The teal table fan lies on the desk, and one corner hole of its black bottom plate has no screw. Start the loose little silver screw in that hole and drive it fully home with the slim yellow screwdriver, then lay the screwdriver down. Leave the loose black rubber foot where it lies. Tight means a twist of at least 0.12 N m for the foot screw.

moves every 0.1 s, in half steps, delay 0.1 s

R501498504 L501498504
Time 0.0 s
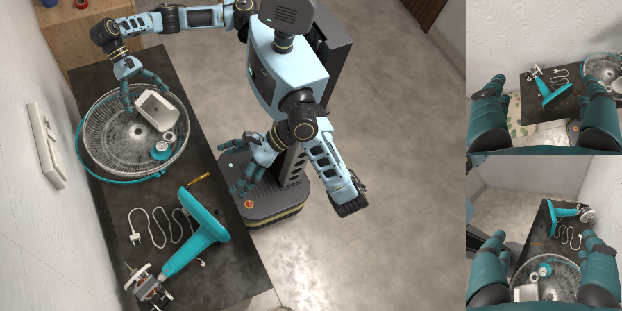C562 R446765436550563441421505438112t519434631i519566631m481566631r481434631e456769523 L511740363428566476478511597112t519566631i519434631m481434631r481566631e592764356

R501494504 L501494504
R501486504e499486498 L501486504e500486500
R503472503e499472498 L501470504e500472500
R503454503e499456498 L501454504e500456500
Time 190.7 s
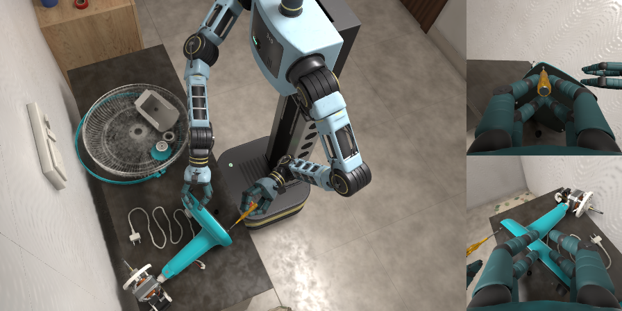C562 R485818370495570429400501509014t519485631i519515631m481515631r481484631e487765484 L527832372431507428449424541007t518511631i519488631m481495630r481505630e599771374

Rr500494503 L495480504584484580500i504536476
L498478501584484580500i504535476r500469478e505478483
L497478499586482580500i504535476
Rr500494502 L501478496587482582500i503535476
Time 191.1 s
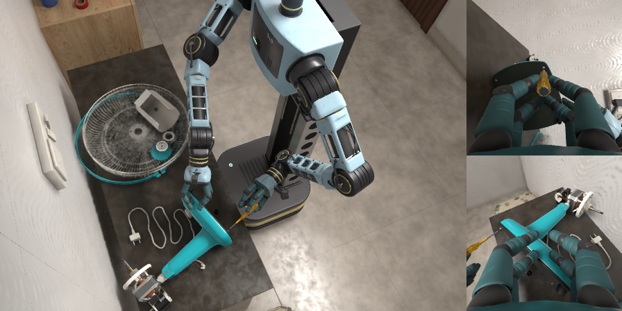C562 R485818370495570429400501509014t519485631i519515631m481515631r481484631e487765484 L526830372434512426482402500007t517510631i519488631m481495630r481505630e600769373

L504480492586484580500i503535476
L506484494574486571500i503536476
L504486494561488557500i503536476
Rr500495502 L503492497545490541500i503536476
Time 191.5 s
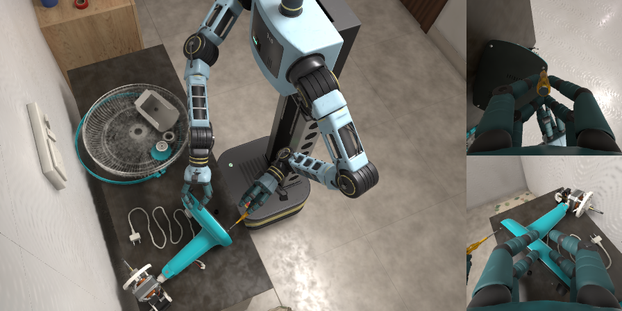C562 R485818370495570429400501509014t519485631i519515631m481515631r481484632e487765484 L526827371434519428525415454007t517510631i519488631m481495630r481505630e601764370

L503494497530494530500i503536476
Rr500495501 L502498499517496517500i503536476
Lt501479489i503534478m500529480r500471479
L503498501503500503500t501484493i503527485m500521487r500478487
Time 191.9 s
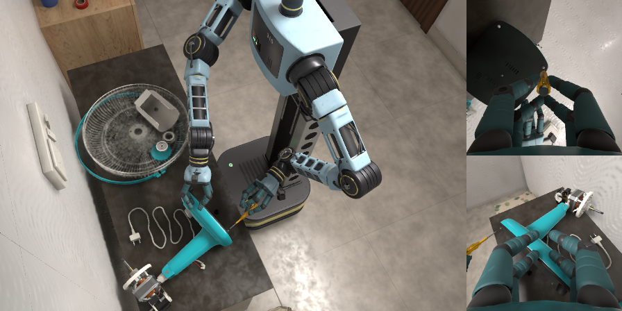C562 R485818370495570429400501509014t519485631i519515631m481515631r481484631e487765484 L527826370433521429543433439007t517510631i519488631m481495630r481505630e601761369

Lt501490496i504519491m500513493r500486493
Lt500490496i504519491
L501500502i504519491
Rr500496502 Li504519491
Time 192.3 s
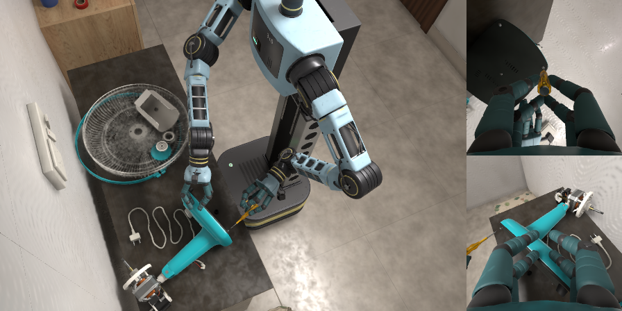C562 R485818370495570429400501509014t519485631i519515631m481515631r481484631e487765484 L527826370432522429543434438008t518511631i519487631m481495630r481505630e601761369

Li504519491
Li504519491
Li503519491
L500500500i503519491
L497500499i503519491
Rr500496502 L497500497i503519491
L497498497i503519491
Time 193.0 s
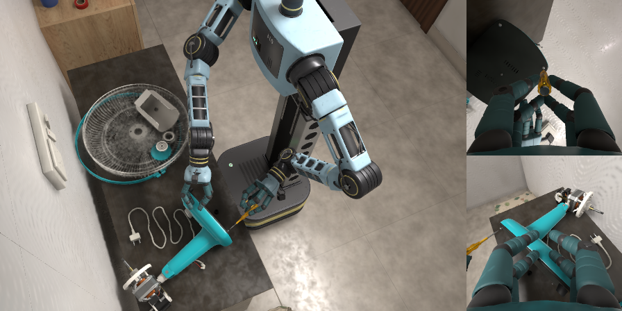C562 R485818370495570429400501509014t519485631i519515631m481515631r481484631e487765484 L527826370432521430543434438008t518511631i519487631m481495630r481505630e601761369

Li503519491
Li503519491
Rr500497501 L500500500i503519491
Li503519491
Li503519491
Li503519491
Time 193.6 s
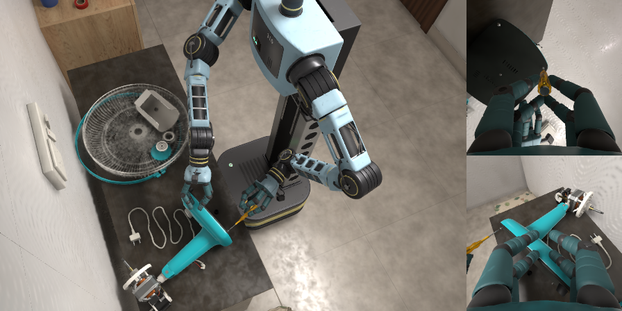C562 R485818370495570429400501509014t519485631i519515631m481515631r481485631e487765484 L526826369432521430543434438008t518511631i519487631m481495630r481505630e601761368

Li503519491
Li503519491
Li503519491
L497498499i503519491
L495498498i503519491
L492500494i503519491
Li503519491
L494500496t500488495i503520490m500515492r500484491
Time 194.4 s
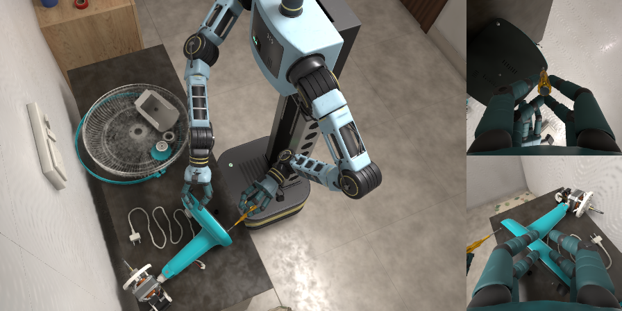C562 R485818370495570429400501509014t519485631i519515631m481515631r481485631e487765484 L526826369432522430543434438008t518511631i519488631m481495630r481505630e601761368

Lt500485494i503523488m500519490r500481489
Lt500483492i503527485m500522487r500477486
Lt500480490i502530482m500525483r500474483
R501506502 L495500498t500478489i502532480m500528481r500472481
Lt500477487i502535476m500530478r500469477
R501508502 L494502500488502490500i502535476
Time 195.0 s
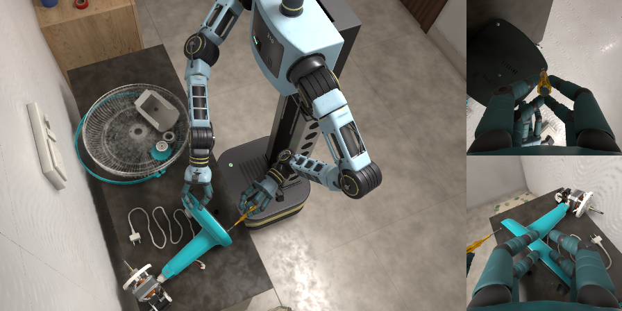C562 R485818370495570429400501509014t519485631i519515631m481515631r481485631e487765484 L526826369433522429543434438007t518511631i519488631m481495630r481505630e601761368

L492504503472504476500i502535477
L491508505450510454500i502535477
L491512505430514436500i502535477
Rr500495502 L492516507417516422500i502535477
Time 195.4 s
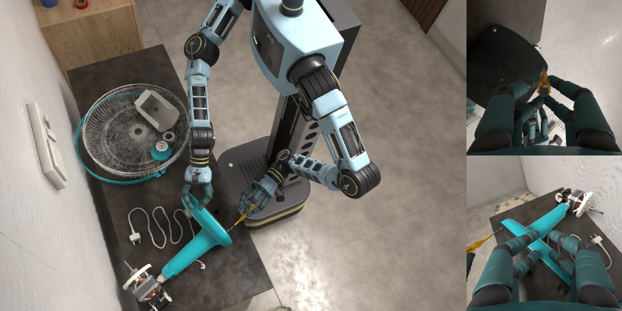C562 R485818370495570429400501509014t519485631i519515631m481515631r481486631e487765484 L525827370434520428531419449007t518511631i519488631m481495630r481505630e600764370

L493518505408518414500t500477488i502535477
L495518504407518412500i502535477
L496520501407518412500i502535477
Rr500494502 L499518498417516422500i502535477
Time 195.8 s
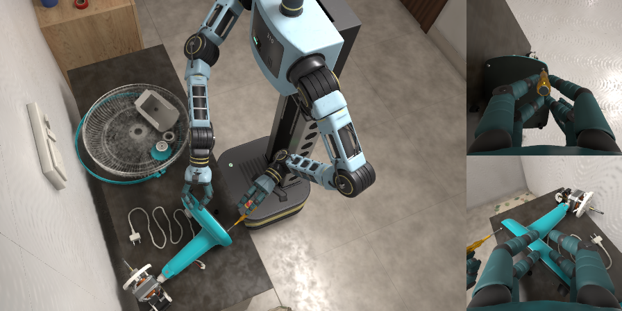C562 R485818370495570429400501509014t519485631i519515631m481515631r481486631e487765484 L525829371434513426486401495007t518511631i519488631m481495630r481505630e599769373

L501516496430514436500i502535477e486512503
R498506501 L499510496448510449500i502535477
L499508496458508460500i502535477
L501506496464508466500i502535477
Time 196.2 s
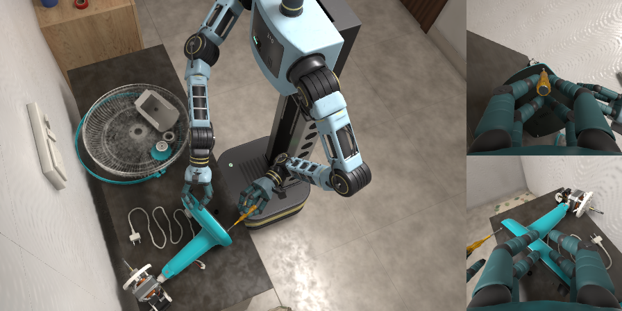C562 R485818370495570429400501509014t519485631i519515631m481515631r481486631e487765484 L525832370433508426455417533007t518511631i519488631m481495630r481505630e597771374

Rr500493503 L501506496468508469500i502535477
L502506493468508469500i502535477
L500506494468506469500i502535477
L502506493468506469500i502535477
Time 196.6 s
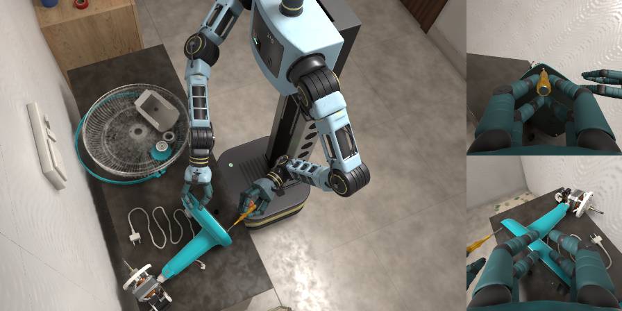C562 R485818370495570429400501509014t519485631i519515631m481515631r481485631e487765484 L526833370431506428443433549007t518511631i519488631m481495630r481505630e597771374

L500504494468506469500i502535477
Rr500493502 L502504493468506469500i502535477
L502504493468506469500i502535477
L500504494475506477500i502535477
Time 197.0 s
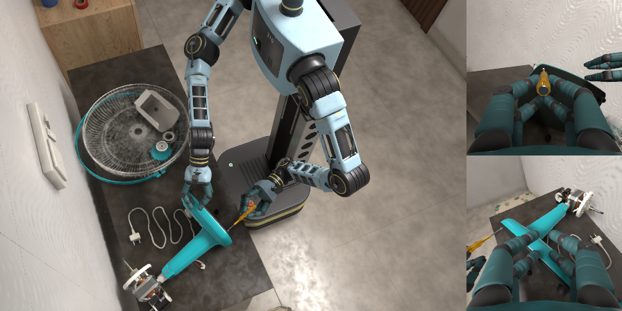C562 R485818370495570429400501509014t519485631i519515631m481515631r481485631e487765484 L526833369430504429436453561007t518511631i519488631m481495630r481505630e597771374

Li502535477
L497500497493502492500i502535477
Li502535477
Li502535477
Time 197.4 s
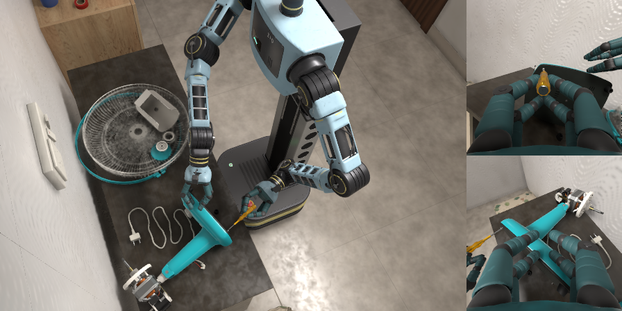C562 R485818370495570429400501509014t519485631i519515631m481515631r481485631e487765484 L526834369429503430434464566007t519511631i519488631m481495630r481505630e597771373

Rr500492502 Li502535477
L497500497497500497500i502535477
L499502496487502488500i502535477
L501502496481504483500i502535477
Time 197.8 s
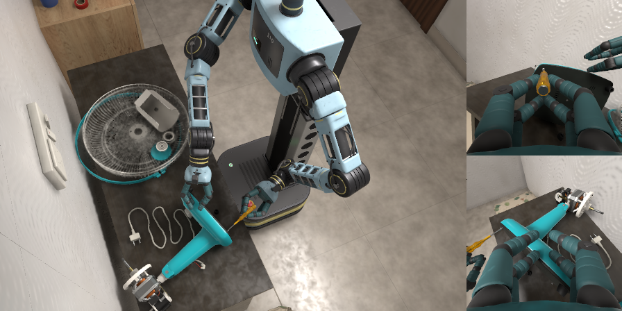C562 R485818370495570429400501509014t519485631i519515631m481515631r481485631e487765484 L527834369429503430433466566007t519511631i519488631m481495630r481505630e597771373

L501502496484504485500i502535477
L499500496i502535477
Li502535477
Li502535477
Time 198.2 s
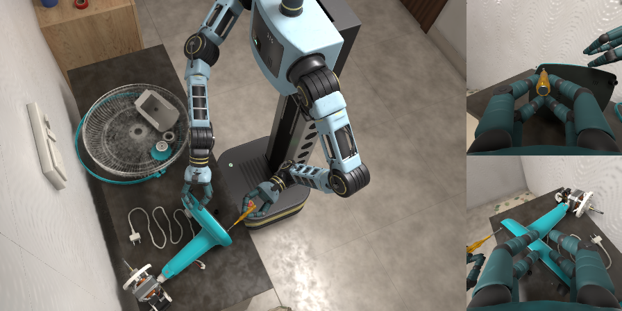C562 R485818370495570429400501509014t519485631i519515631m481515631r481485631e487765484 L527834369428503431432475569007t519511631i519488631m481495630r481505630e597771373

Li502535477
L497500497499500498500i502535477
L499500496490502491500i502535477
L500502494481504483500i502535477
L500500494481504481500i502535477
L499500496i502535477
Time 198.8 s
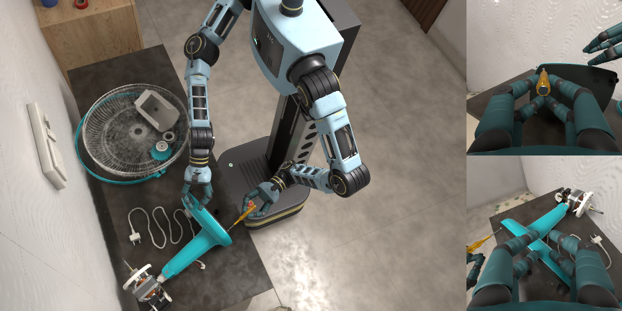C562 R485818370495570429400501509014t519485631i519515631m481515631r481485631e487765484 L527834369427503431432482571007t519511631i519488631m481495630r481505630e597771373

Li503535476
Li503535476
Li503535477
Li503535477
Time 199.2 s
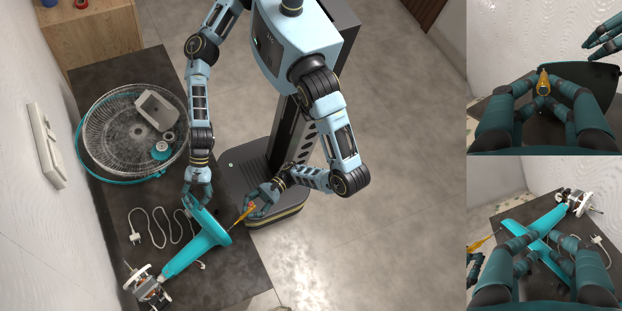C562 R485818370495570429400501509014t519485631i519515631m481515631r481485631e487765484 L527834368427503432432487572007t519511631i519488631m481495630r481505630e597770373

L497500499503500503500i503535476
L497498503516496515500i503535476
L498496507525496523500i503535476
L501496510522496520500i503535476
L506496511i503535476
